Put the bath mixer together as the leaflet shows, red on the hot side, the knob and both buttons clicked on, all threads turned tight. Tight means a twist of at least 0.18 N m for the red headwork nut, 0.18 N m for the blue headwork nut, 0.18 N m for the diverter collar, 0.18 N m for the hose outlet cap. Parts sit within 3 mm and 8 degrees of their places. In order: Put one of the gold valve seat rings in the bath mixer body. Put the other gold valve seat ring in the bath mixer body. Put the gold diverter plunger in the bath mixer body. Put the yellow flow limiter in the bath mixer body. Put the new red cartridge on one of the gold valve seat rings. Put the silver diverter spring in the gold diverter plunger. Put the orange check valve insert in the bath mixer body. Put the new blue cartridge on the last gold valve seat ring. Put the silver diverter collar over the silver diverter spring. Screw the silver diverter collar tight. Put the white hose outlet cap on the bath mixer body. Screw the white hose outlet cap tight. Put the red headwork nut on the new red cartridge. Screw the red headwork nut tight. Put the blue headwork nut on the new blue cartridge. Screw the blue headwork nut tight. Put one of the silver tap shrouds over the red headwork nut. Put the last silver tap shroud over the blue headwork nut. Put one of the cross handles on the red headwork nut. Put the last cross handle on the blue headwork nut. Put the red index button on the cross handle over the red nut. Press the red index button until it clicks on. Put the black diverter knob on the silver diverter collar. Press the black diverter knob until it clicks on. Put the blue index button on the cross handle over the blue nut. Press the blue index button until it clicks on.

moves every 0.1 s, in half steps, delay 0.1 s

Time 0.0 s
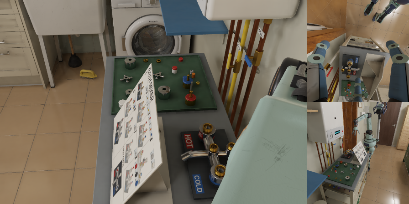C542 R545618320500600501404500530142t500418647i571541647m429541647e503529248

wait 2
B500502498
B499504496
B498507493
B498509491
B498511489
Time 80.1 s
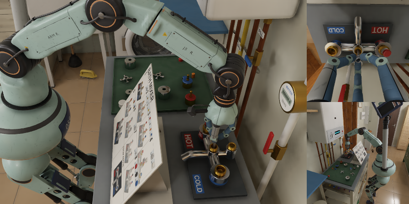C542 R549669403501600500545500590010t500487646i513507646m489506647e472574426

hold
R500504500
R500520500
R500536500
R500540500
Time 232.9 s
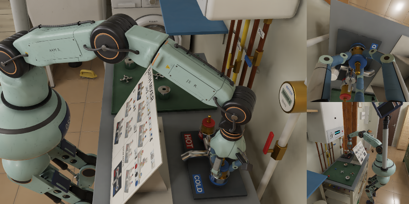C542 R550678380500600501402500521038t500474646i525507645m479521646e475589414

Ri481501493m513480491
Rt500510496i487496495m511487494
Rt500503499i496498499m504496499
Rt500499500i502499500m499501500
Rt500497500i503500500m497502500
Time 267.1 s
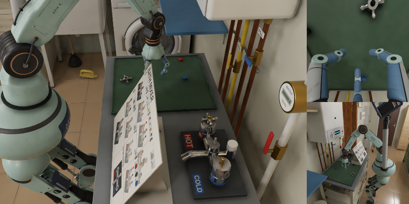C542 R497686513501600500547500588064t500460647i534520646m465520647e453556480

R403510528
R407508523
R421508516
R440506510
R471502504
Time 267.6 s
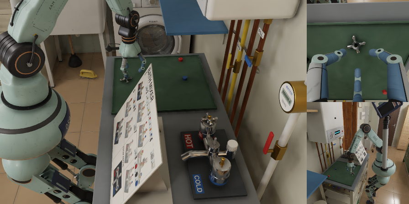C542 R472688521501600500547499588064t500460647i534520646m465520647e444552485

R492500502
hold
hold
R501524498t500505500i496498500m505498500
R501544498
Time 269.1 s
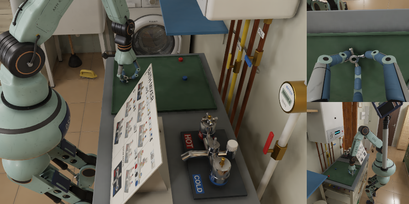C542 R469698521500600500547500588043t500471646i525515647m474515647e447558490

R514464497t500513496i486492494m516490493
R542458492t500512496m514490494
R571464488
R591476480500504500500
R600484471500508500500
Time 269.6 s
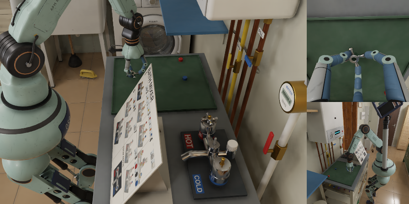C542 R483689518500600500548500588040t500473646i524514646m476515647e448555484

R597488460500512500500
R594488450500514500500
R587488440500514500500
R579488430499514497500
R568488421499514497500
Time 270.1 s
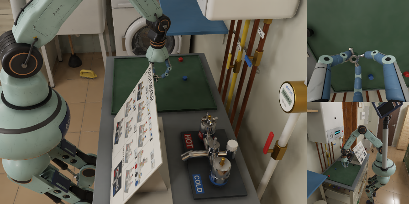C542 R507685504500600500558500581039t500473646i524514646m476515647e457559475

R561488414500512500500
R552488410500512500500
R546488403498510499500m513489494
R539488401498506499500
R531488398
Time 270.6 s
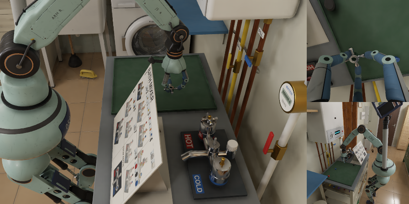C542 R520683481500600500565500576039t500472646i524514646m476515647e461559465

R527488397
R525486396
R522486396
R520486395
R520476400500502500500
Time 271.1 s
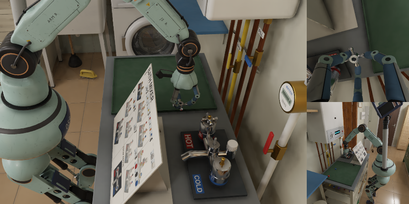C542 R527679453500600500566500575039t500472647i523514646m475514647e463559451

R517462408
R516442416
R515430425
R517442418
R521464408
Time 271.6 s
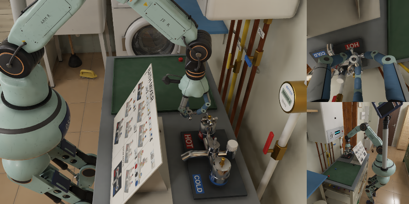C542 R532664427500600501566500575039t500472647i523514646m475514647e460556439

R527484400
R533494399
R537500399
R540502402
R546502403
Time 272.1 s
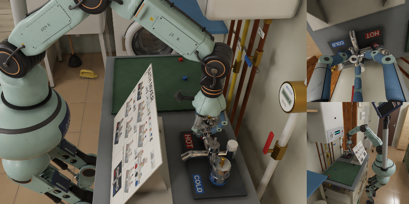C542 R540662402499600501566500575039t500472647i523514646m475514647e464563428

R550502413
R546502429
R537502450
R521500473i488493495m513488494
hold
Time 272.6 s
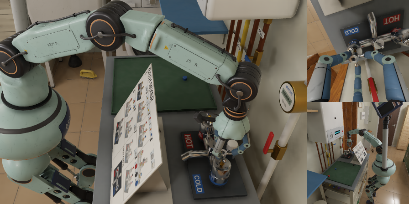C542 R551663382499600501566500575039t500472647i523514646m475514647e473583416

hold
hold
R502510501
R504518501498500499500
R503518502i489492496m514489494
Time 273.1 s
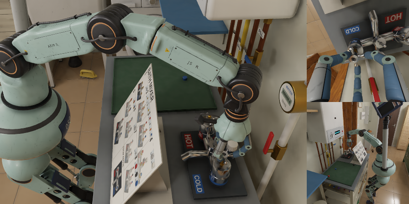C542 R551664382500600500566500575039t500472647i523514646m475514647e473584416

R502512501
R500506500
R500502500
hold
hold
R500516500
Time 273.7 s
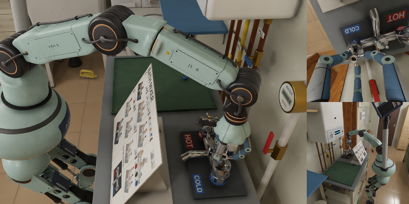C542 R552666383500600500566500575039t500472647i523514646m475514647e474585416

R500530500
R500524500
R500508500
hold
hold
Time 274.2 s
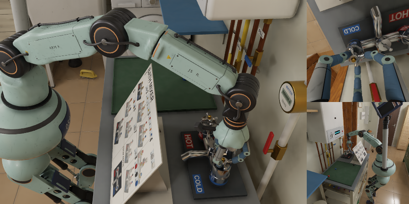C542 R552670383500600499566500575039t500472647i523514646m475514647e475586416

R500502500t500506498i495496498m507495497
Rt500499500i499500500m501500500
Rt500498500i502501500m498501500
Rt500496500i503502500m496502500
Rt500495500i505503500m495503500
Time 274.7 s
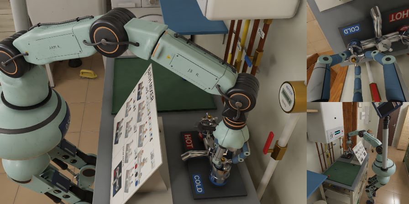C542 R552671383500600499566500575044t500470647i525515646m473515647e475586416

hold
Rm498501500
hold
R499484502i501500500m501500500
R497460508
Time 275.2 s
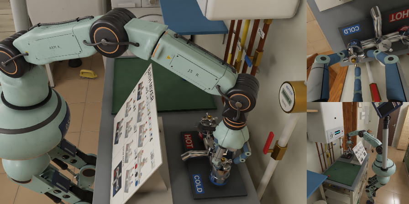C542 R552671383500600500566500575053t500465647i529517647m469517647e475586416

R486450527501494498500
R471462557501482498500
R461478582501472498500
R456490596502464497500
R456496601502460497500
